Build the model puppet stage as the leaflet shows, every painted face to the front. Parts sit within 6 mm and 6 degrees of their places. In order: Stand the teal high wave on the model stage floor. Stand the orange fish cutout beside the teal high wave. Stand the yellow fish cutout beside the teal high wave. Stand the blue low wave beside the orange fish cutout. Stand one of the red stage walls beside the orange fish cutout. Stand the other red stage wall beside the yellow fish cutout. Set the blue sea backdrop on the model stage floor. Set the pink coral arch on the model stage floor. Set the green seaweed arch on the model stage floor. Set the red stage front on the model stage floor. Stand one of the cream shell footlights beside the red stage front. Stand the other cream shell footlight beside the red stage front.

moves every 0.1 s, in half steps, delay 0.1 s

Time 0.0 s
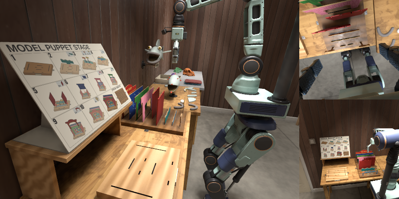C520 R539528489501600500521500598138e623438474

hold
B500502499
B501507498
B502513497
B503520495
B504526493
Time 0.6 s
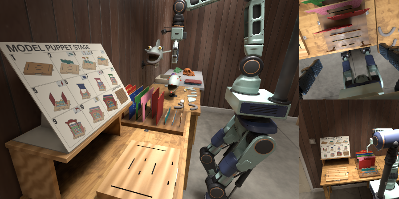C520 R538528486501600500521500598138e622438471

B505530492
B506533491
B506534491
B505534491
B505532491
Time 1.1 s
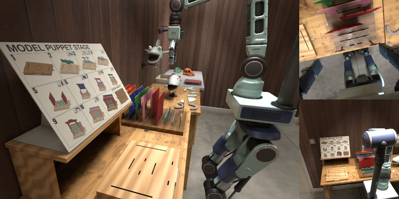C520 R532528472501600500525500597138e615438453

B505530492
B504526493
B503521495
B502514496
B502507498
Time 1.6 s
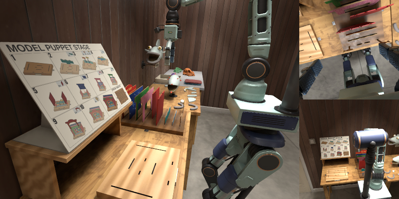C520 R527528463501600500527499596138e610438443

hold
hold
hold
hold
hold
R505492512500500500460
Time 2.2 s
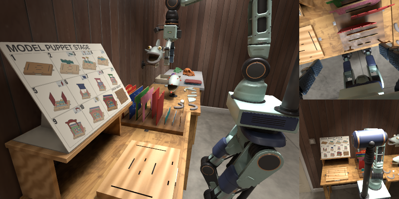C520 R527528463501600500527500596138e609438442

R514484526500498500460
R528478549500486500460
R538478566500472500460
R541488573500464500460
R539502571502462501460
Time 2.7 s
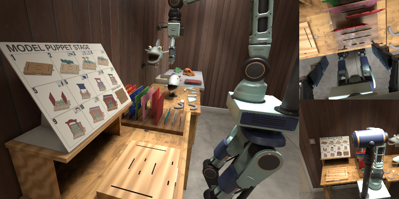C520 R533523474501600500513500599098e613437441

R533520563502462501460
R530534551502462501460
R520548541502462501460
R515556529502462501473
R508558517502462501500
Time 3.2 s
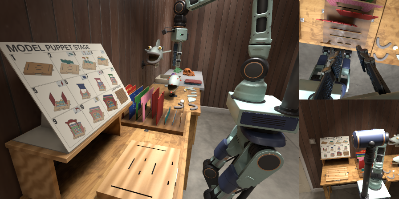C520 R541530487500600500481500598033e613437443

R504560509502462501500
R501562502502460501500
R499562498500462500500
R496560493500462500500
R492560490502462501500
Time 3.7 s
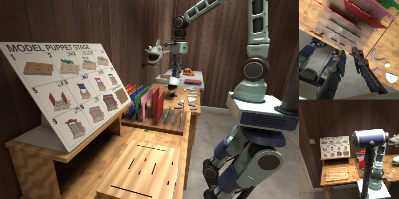C520 R542546490499600500447500585020e609438447

R491560487502462501500
R490560485501462502500
R488562482501462502500
R487566478502462501500
R484568475502462501500
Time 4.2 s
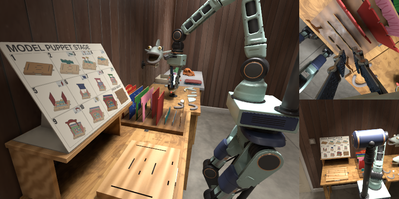C520 R539565485499600501418498558020e600441453

R484572475501462502500
R484578475501464502500
R487580480500468500500
R491564487500480500500
R497542495
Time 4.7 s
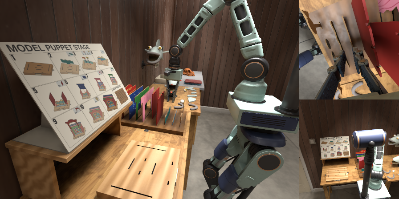C520 R535583480498600500405498531020e590446459

R502520499
hold
hold
hold
hold
R494512500
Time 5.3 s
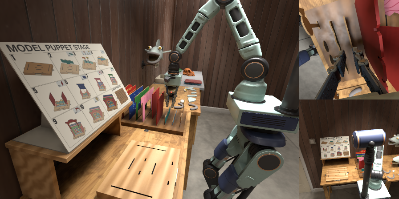C520 R535589479498600501404498528020e586448461

R490528499
R488544499
R490552499
R492544498
R496528499
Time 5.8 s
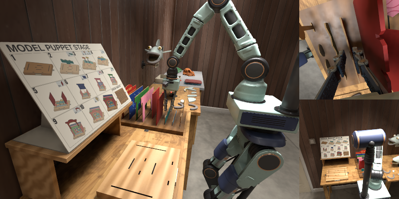C520 R533598479498600500404498528020e579453464

R500512500
hold
hold
R500500500500500500480
hold
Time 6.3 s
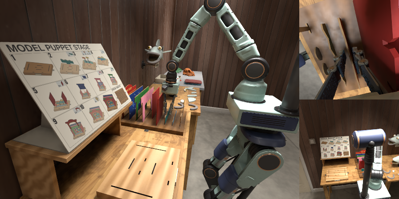C520 R532601479498600500404498528020e576455465

hold
hold
hold
hold
hold
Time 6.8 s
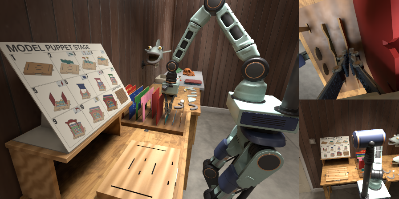C520 R532602479498600500404498528003e576455465

hold
R500486500
R500472500
R501462496
R497460487
R490468458
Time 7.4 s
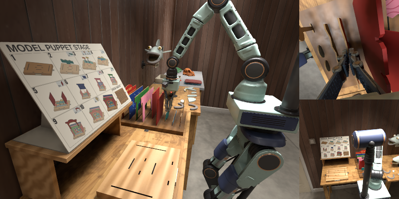C520 R532595478498600501404498528003e580453464

R482480427
R474486404
R472486395
R471486391
R467484390498500499500
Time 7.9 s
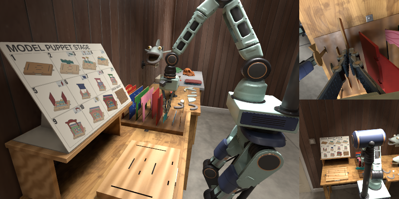C520 R527590456498600501404498528003e580449453

R465484391
R464484393
R462484395498500499500
R458482395
R453482398
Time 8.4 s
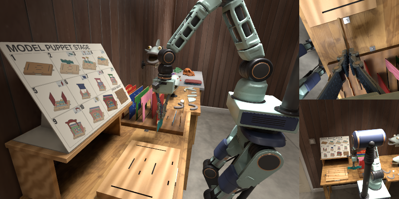C520 R517586427499600501404498528003e576450440

R448480401498498499500
R440480405
R434482408498500499500
R433490410
R433498412
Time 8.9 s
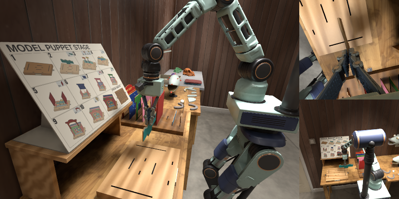C520 R499580399500600501404500528003e564459427

R437508411
R442520408
R451534412
R462544426498500501500
R476542452
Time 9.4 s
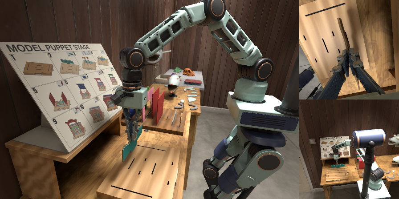C520 R485587376500600501404500528003e552476414

R489534478
R497518495
hold
hold
R500500500
hold
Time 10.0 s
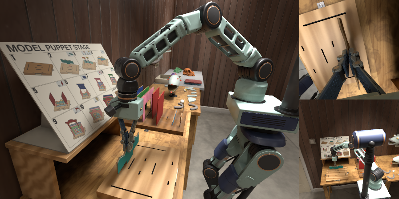C520 R483592373500600500404500528003e550480413

R502504501
R506508502
R506510502
R506510500
R506510500
R506510500
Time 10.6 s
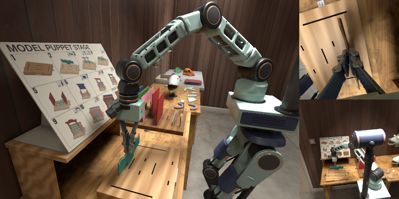C520 R485594373500600500404500528003e550480412

R504510501
R502510501
R500510500
R500508500
R500508500
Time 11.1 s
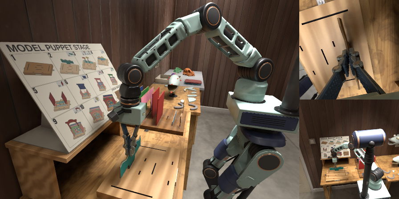C520 R485597373500600500404500528003e550481412

R500510500
R500512500
R500512500
R500512500
R500512500
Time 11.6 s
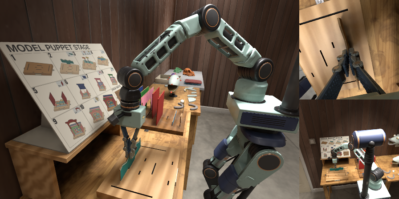C520 R485599373500600500404500528003e549482412

R500510500
R499506502
R499504502
hold
hold
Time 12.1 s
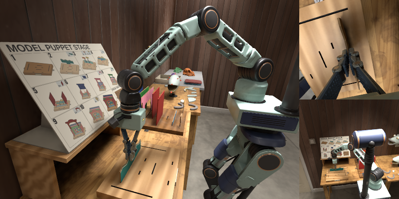C520 R485601373500600500404500528003e548483411

R500502500500500500514
hold
hold
hold
R500496500
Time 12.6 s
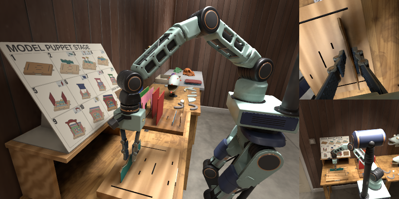C520 R485602373500600501404500528020e548483411

R500486500
R499472502
R506464508
R516464519
R533468540
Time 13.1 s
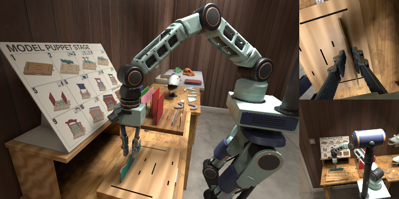C520 R486596374500600500404500528020e551478413

R550472561
R558472576
R561472581500500500500
R563472581
R565472582
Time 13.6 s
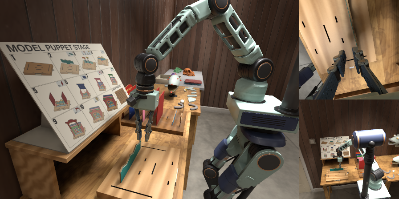C520 R500588392499600500404499527020e563460425

R563474581
R563476581
R563476581
R565474584
R563474581502500499500
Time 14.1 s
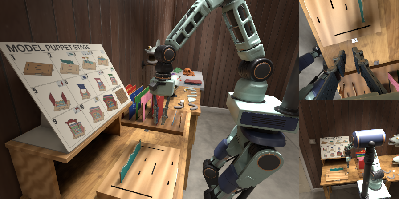C520 R518581414499600500404499527020e580448436

R563476581
R563478581
R565482584
R564490585
R563504581502500501500
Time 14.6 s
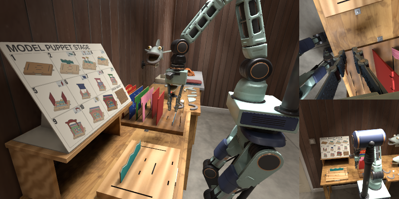C520 R534575434499600500404499527020e595441441

R557524573
R546538560
R527540538
R512532516
R503518503
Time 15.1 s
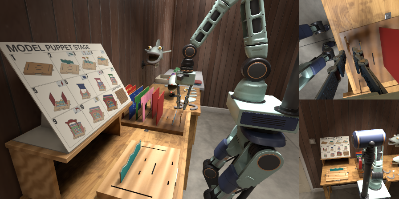C520 R547581451498600500404498527020e600440445

hold
hold
hold
R500510500
R502524501
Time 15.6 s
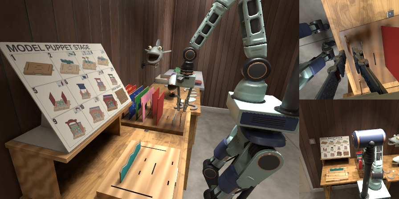C520 R548584452498600501404498527020e598441445

R502540501
R500548500
R498540499
R500524500
R500512500500500500500
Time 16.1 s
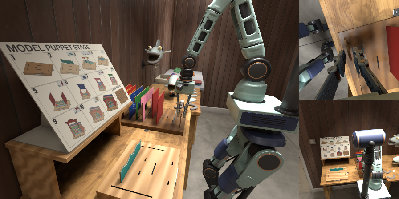C520 R548593452499600501404499527020e588444448

hold
hold
R500498500500500500480
hold
hold
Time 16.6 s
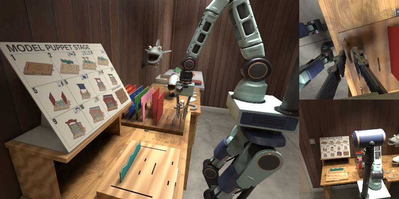C520 R548595452499600501404499527020e586445449

hold
hold
hold
hold
hold
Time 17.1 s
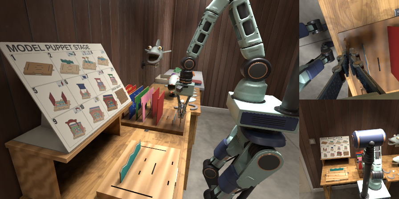C520 R548595452499600500404499527003e586445449

R500488500
R500474500
R499462498
R494460490
R480466466
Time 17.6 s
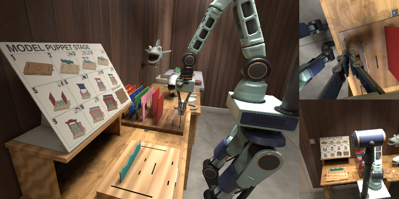C520 R547589452499600501404498528003e591443447

R464478441
R449484420
R443486410e471508468
R442486406e468512466
R441484403498500499500e465514468
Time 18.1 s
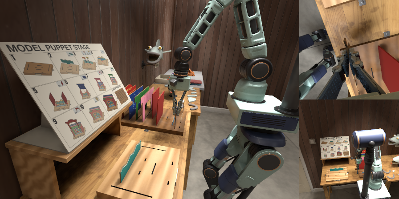C520 R536583433499600501404499527003e590443441

R440484405
R442486408
R442488406
R440486405498500499500
R440486405
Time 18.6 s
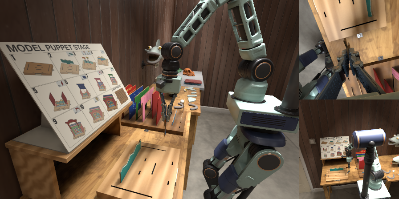C520 R520579408500600501404500527003e580447432

R442488408
R442490406
R442492406
R442500408500500500500
R443510410
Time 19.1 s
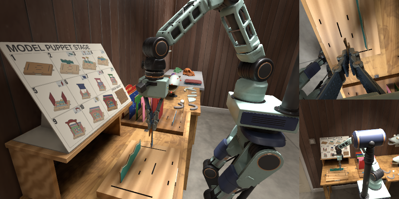C520 R502576380501600501404501528003e565460418

R448528418
R456540432
R472542457
R488534482
R497518497
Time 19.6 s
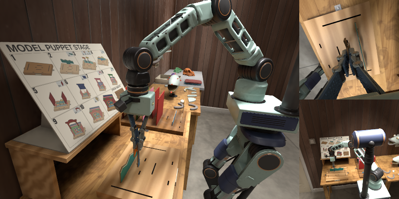C520 R493585365501600502404501528003e556473409

hold
hold
hold
hold
R504504499
R507508498
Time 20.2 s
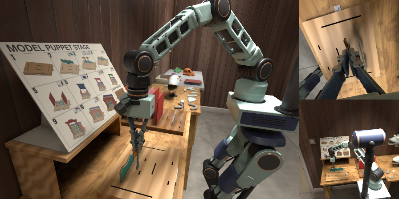C520 R493586365501600501404500528003e556474409

R507508498
R507508498
R506510500
R504510499
R500510500
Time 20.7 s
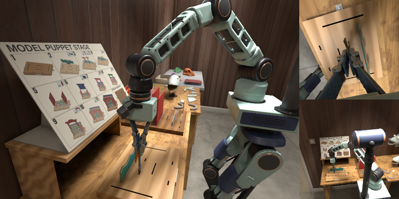C520 R495588365501600501404500528003e556474408

R500510500
R500510500
R500510500
R500510500
R500510500
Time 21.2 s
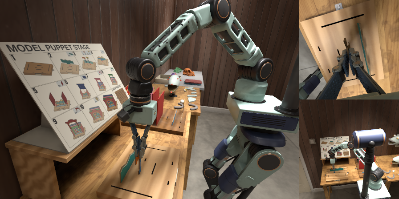C520 R494591365501600501404500528003e555475408

R500512500
R500512500
R500512500
R500508500
hold
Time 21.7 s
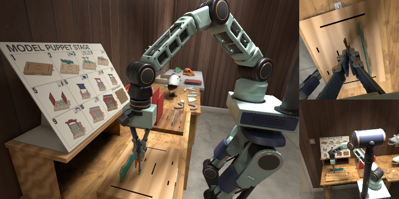C520 R495594365501600501404500528003e554476407

hold
R500500500500500500514
hold
hold
hold
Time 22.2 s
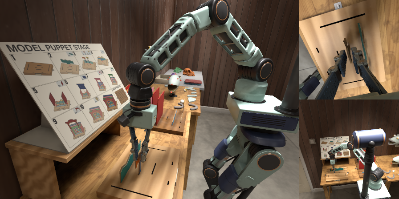C520 R494594365501600501404500528020e554477407

R500496500
R500484500
R500472500
R503464505
R508462517
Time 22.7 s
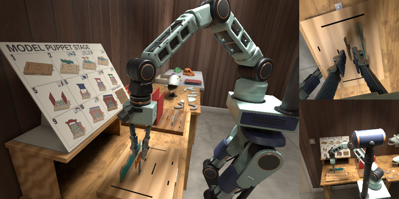C520 R495589365500600501404500528020e556474408

R521468545
R533478571
R543482588
R547482595
R548480598
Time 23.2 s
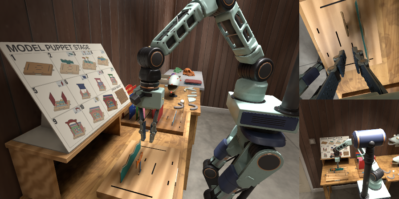C520 R504583384500600500404500528020e564460420

R548482598
R548482598
R546482597
R546482597
R546482597501498498500
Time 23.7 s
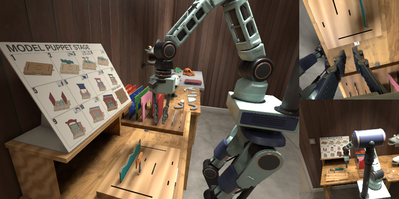C520 R517578410500600500404500527020e578449433

R548482600
R548482600
R546484597
R545484597
R546482599
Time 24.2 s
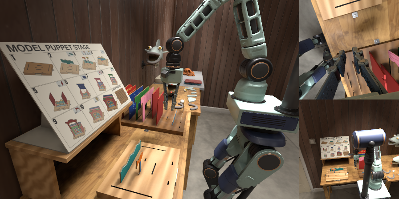C520 R529573434500600500404500527020e590443440

R548482600
R546484597
R546486599
R548488600
R548490600
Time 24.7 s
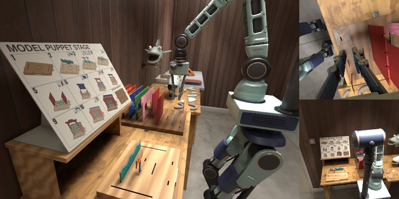C520 R541569461500600499404501527020e602439444

R548496598
R547500602502500501500
R548508600
R547516595
R543532586
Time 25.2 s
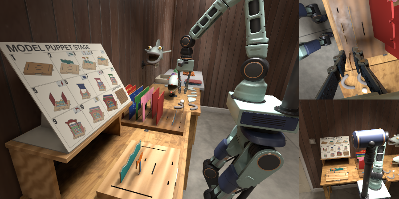C520 R554569487500600499404500527020e607439449

R536542574
R523542547502500499500
R509532521
R501516504
R500504500
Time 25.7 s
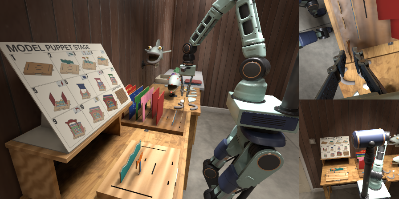C520 R561578500500600499404500527020e601442459

hold
hold
R501512498
R503526497501502502500
R503540497
